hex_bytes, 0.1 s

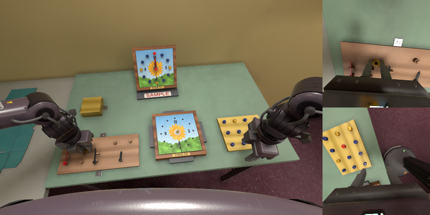R 303 542 187, 0 100 0, -13 0 -99, 60. L -310 633 219, 0 100 -1, 99 0 11, 23. Base. Head 0 56. Camera 658, 0 83 56, 100 0 0

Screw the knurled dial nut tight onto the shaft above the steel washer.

80080080080080080074D80181A73D7FD80D7D6D26800800800800800
